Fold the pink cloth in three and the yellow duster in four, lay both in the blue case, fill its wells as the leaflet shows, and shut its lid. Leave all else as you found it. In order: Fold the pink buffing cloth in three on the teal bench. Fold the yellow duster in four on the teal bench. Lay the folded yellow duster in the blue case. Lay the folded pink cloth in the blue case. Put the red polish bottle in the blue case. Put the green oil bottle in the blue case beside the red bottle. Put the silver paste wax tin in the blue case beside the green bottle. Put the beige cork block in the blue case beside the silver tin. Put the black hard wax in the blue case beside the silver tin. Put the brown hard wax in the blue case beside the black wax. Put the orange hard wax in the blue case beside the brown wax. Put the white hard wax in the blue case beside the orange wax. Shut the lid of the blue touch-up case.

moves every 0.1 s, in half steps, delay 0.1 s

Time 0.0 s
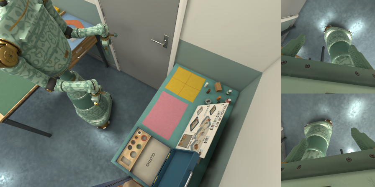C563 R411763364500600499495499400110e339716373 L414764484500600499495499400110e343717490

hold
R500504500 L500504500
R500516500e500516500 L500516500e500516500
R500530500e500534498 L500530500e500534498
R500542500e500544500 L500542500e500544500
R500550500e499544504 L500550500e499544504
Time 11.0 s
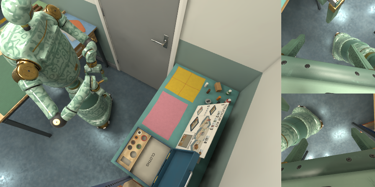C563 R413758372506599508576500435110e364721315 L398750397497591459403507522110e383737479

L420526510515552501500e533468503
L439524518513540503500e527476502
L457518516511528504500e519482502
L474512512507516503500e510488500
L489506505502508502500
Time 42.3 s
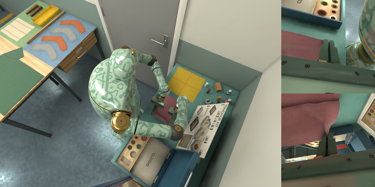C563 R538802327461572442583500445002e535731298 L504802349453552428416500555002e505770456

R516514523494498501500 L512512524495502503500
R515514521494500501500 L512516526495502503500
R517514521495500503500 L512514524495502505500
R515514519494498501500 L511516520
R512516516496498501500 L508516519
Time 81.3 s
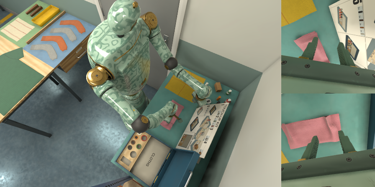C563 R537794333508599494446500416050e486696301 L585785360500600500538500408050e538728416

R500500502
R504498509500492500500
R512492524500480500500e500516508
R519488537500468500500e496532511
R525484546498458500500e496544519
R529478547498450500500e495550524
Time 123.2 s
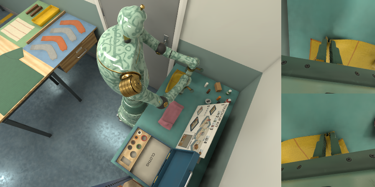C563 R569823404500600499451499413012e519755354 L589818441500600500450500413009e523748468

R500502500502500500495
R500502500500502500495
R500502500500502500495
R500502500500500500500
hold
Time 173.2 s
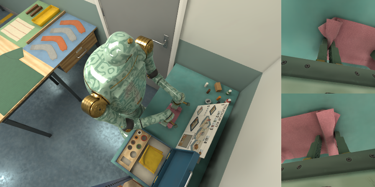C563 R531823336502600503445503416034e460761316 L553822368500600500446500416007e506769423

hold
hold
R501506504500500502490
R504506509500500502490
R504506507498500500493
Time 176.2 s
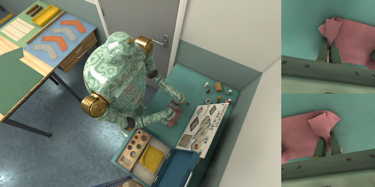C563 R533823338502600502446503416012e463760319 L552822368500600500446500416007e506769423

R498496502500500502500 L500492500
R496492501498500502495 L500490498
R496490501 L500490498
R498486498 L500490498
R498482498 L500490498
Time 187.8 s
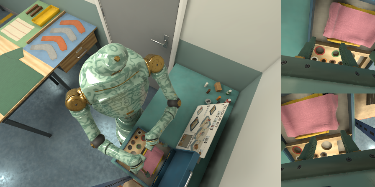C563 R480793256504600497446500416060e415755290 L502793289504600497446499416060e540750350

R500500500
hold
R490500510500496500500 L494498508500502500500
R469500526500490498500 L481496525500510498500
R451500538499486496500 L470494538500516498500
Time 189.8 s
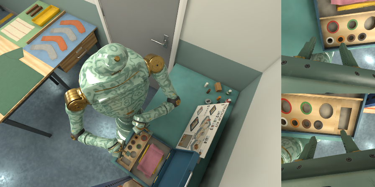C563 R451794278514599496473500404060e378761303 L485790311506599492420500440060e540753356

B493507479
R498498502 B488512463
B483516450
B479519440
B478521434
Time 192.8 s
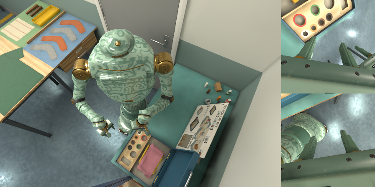C563 R424794311511599490435500424060e368761364 L474776306464589473413457477060e532766367

L637524473484478493500e486516583
L654532493486476485500e487512585
L666540515489476478500e487506585
L668542535496476472500e488502581
L664540555501478469500e488498574
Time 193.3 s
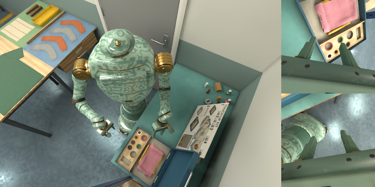C563 R424794311511599490435500424060e368761364 L515785303481588456414463464060e528770389

L655536569505482466500e488494571
L639530577507486468500e488492562
L618520577509488469500e490490554
L597514572510490473500e491490543
L575508559510492479500e493492532
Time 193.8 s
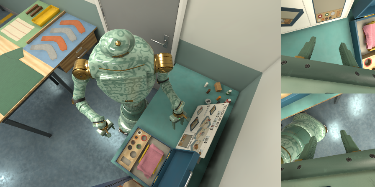C563 R424794311511599490435500424060e368761364 L553793323512591461414490451060e526768407

L548504540507496486500e496494519
L523500521505498493500e496498511
L508500508
hold
hold
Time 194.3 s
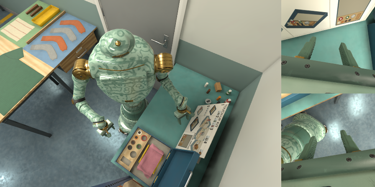C563 R424794311511599490435500424060e368761364 L562794330521591465415499448060e525767413

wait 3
L500498498
hold
hold
R499490496497498497500 L517500519500494498486
R501482494494494493500 L536498541500486498500
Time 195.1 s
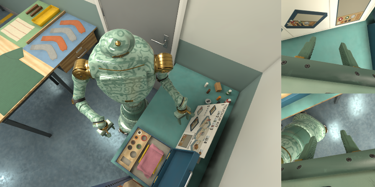C563 R424793311512599490435500424060e368761364 L562793330521591465415500447060e525767413

R501480494492492492500 L550496556500482498500
R501480494492494492500 L559496562500480498500
R500480492494494491500 L565498567500478498500
R500480492494494491500 L568498571498478500500
R500480492494494491500 L568496573498478500500
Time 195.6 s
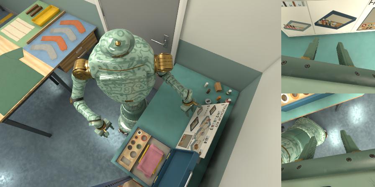C563 R424788309520597485440500420060e365760365 L578793347528591469426500433046e526763422

R500480492494492491500 L568496575500476498500
R500480492494492491500 L568496575500476498500
R500480492494494493500 L570496572500476498500
R500480492494494493500 L573496565500476498500
R500480492494494491500 L577498560500478498500
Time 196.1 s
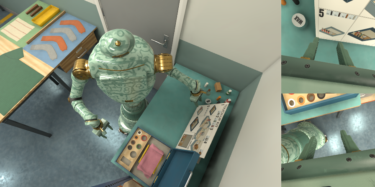C563 R424783306528594481446500416060e363758366 L597792367535590475443500418046e529758431

R500480492493494489500e497500507 L583498551500480498500
R500480492494494491500e499500506 L589498539500480498500
R500480492496494491500e497498503 L592498524500482498500
R500480492496492491500 L595498513502484498500
R500482492494492491500 L598498506502486500500
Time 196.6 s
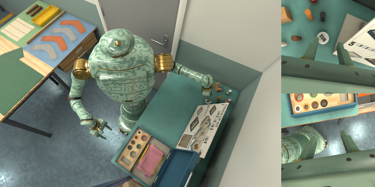C563 R424777304538590478451500413060e361758367 L621792378540590482459500409046e540756431

R500480492494494491500 L599498502500486500500
R500480492496494491500 L598498500500486498500
R500482492496494491500 L597498500502488498500
R499488496 L597498500502488498500
L595500501502488500500
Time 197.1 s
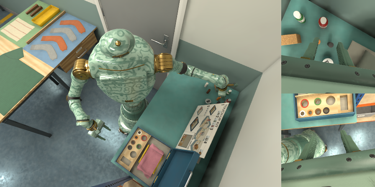C563 R425772302547585477456500410060e360757367 L648792379542590487470500404046e560752422

L580510500500488500500
L562520500500492498500
L537532500502496498500
L516534500
R500500500 L504524501
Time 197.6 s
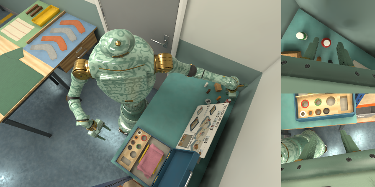C563 R425772302547585477456500410060e359757367 L664797379542590490478500402046e574746411

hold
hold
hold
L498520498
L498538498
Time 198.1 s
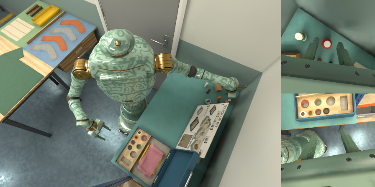C563 R425772302547585477456500410060e359757367 L665800379543590490478500402046e574746410

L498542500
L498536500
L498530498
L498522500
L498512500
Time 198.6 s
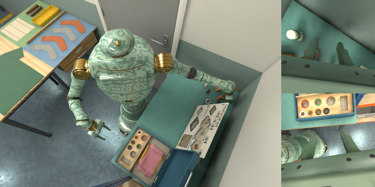C563 R425772302547585477456500410060e359757367 L664810378543590490478500402046e574747408

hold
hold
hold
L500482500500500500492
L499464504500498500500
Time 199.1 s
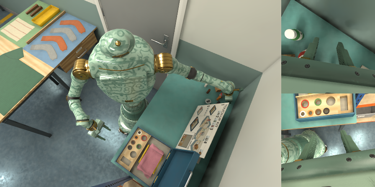C563 R425772302547585477456500410060e359757367 L664811379543590491478500402046e574747407

L489456517500496500500
L482460531500494500500
L475476545500492500500
L473492551500490500500
L476500549500492500500
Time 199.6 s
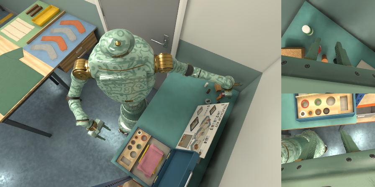C563 R425772302547585477456500410060e359757367 L660801386544590493483500401038e569748415

L480504539500494500500
L485510526500494500500
L491516514
L497512507
hold
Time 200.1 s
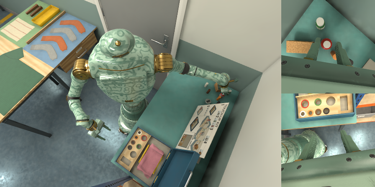C563 R425772302547585477456500410060e359757367 L656804394544590495488500401038e564750420

hold
hold
L500512498
L500524498
L500526500
L500524500
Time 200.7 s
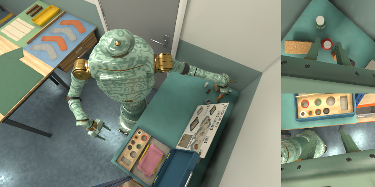C563 R425772302547585477456500410060e359757367 L656807394544590495488500401038e563751419

L498520500
L500516498
hold
L500502500
hold
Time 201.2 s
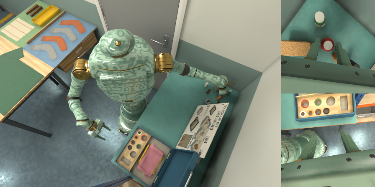C563 R425772302547585477456500410060e359757367 L656812394544590495488500401038e564752418

hold
L500498500500500500497
hold
L500500500500500500497
hold
L500500500500500500497
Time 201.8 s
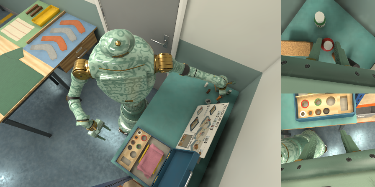C563 R425772302547585477456500410060e359757367 L656812394544590495488500401031e564752418

hold
L498498500500500500497
hold
L500500502500500500497
hold
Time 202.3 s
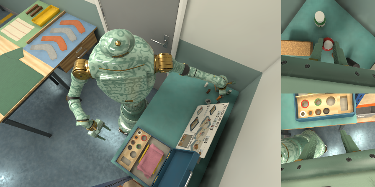C563 R425772302547585477456500410060e359757367 L655812394544590495488500401023e563752418

L500500500500500500497
hold
L500502500500500502497
hold
L500502500500500500500
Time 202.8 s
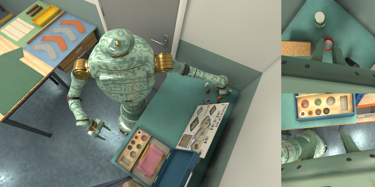C563 R425772302547585477456500410060e359757367 L656811394544590495488500401020e564751418

L500502500500500500497
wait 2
L500484500
L500466500
L500448500
L498436500
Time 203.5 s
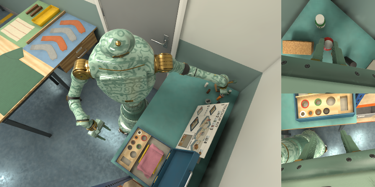C563 R425772302547585477456500410060e359757367 L656807394543590495488500401020e564751419

L491424496
L478420493500504500500
L447446483500510500500
L418480474500514500500
L405498469500516500500e433528520
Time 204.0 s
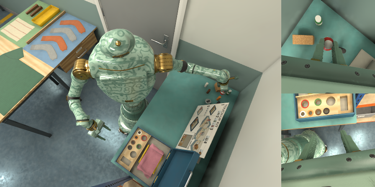C563 R425772302547585477456500410060e359757367 L647790391544590493483500401020e560750425

L400504468500516500500
L400508468498516502500
L400510468498518502500
L401510463498520500500
L404508456500520500500
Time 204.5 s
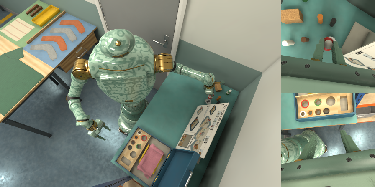C563 R425772302547585477456500410060e359757367 L621791383542590486468500405020e542756430

L408508449500524502500
L411508443500528502500
L415506435500530502500
L420506428498534502500
L425506423498536500500
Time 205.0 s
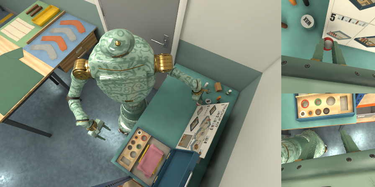C563 R425772302547585477456500410060e359757367 L597792367537590477446501416020e529758432

L427506424500534500500e489514478
L427506424500534502500e492516475
L427504424498536502500
L426502429500536500500
L423502432500534500500
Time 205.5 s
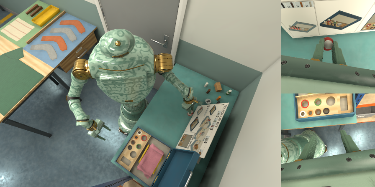C563 R425772302547585477456500410060e359757367 L577794347528590466421501438020e526761427

L419500434500534500500
L416498437500534502500
L413496442500536502500
L412496446498534502500
L409494451498534500500
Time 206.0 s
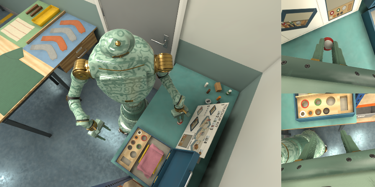C563 R425772302547585477456500410060e359757367 L554794329515590459406501467020e526765419

L406492456500534500500
L405492460500532500500
L403490463500532502500
L402490465500532502500
L402490465500532502500
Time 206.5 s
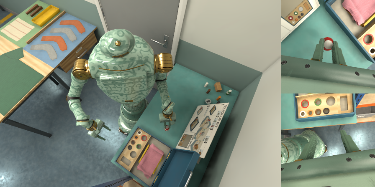C563 R425772302547585477456500410060e359757367 L528792318502590457400501497020e521768410

L402488465500532500500
L402488465500532500500
L402490465500532502500e500506447
L404492467500532502500e506504445
L413502469500530500500e495502452
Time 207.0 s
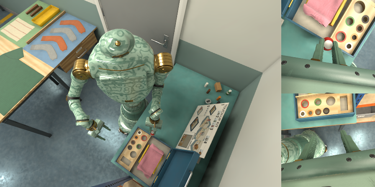C563 R424772302547585477456500410060e359757367 L500789308489590458404501528020e516770397

L420514473500526502500e493500461
L449534483500518502500e510502479
L482550494
L498550500
L502540502
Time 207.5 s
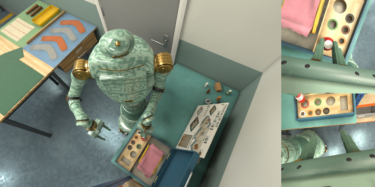C563 R425772302547585477456500410060e359757367 L486797303482590461410501543020e517770389

L502530502
L502524502
L500512500
L500504500
hold
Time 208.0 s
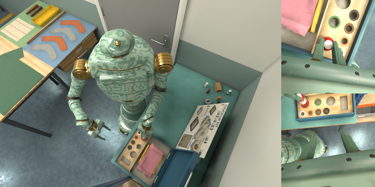C563 R425772302547585477456500410060e359757367 L486803303482590461410500543020e521770390

hold
L499500504
L499500506
L499500506
hold
hold
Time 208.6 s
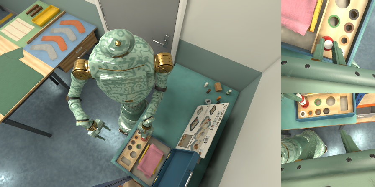C563 R425772302547585477456500410060e359757367 L486804304482590461410500543020e521770391

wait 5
L502504502
L502508502
L500512500
L500512500
L500510500
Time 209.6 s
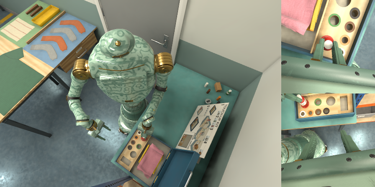C563 R425772302547585477456500410060e359757367 L486806304482590461410500543020e522770391

L500510500
L500512502
L500510502
L500506500
hold
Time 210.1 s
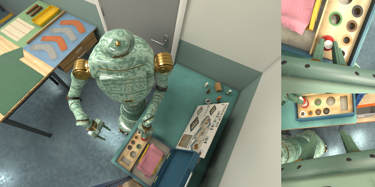C563 R425772302547585477456500410060e359757367 L486809304482590461410500543020e523770392

hold
L500502500500500500522
hold
hold
hold
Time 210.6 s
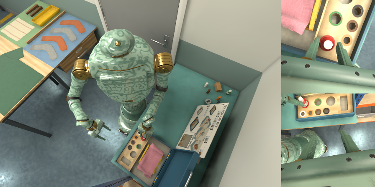C563 R425772302547585477456500410060e359757367 L486809304482590461410500543042e523770392

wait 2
L500482500
L500464502
L509452504500496500500
L525450509500490500500
L549466517500480500500
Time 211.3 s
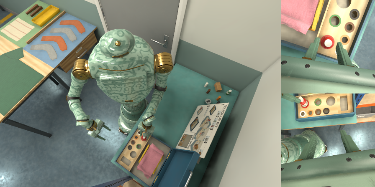C563 R425772302547585477456500410060e359757367 L488801304482590460409500541042e521770392

L571484525500472500500
L580496529498468498500
L582500528498466498500
L584500528500464500500
L584500528500466500500
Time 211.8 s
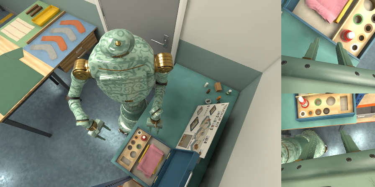C563 R425772302547585477456500410060e359757367 L508798311494590456401500514042e523769402

L582500528500466500500
L583500530500466498500e514490536
L583500530498466498500
L582502528498466500500
L580500529500466500500
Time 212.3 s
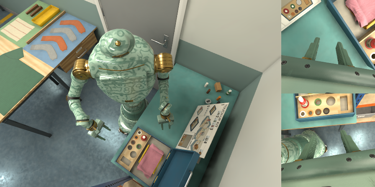C563 R425772302547585477456500410060e359757367 L531798319508589456402500482042e527767413

L579500531500466498500
L578500535500466498500
L576498538500466498500
L574498538500466498500
L571498541498466498500
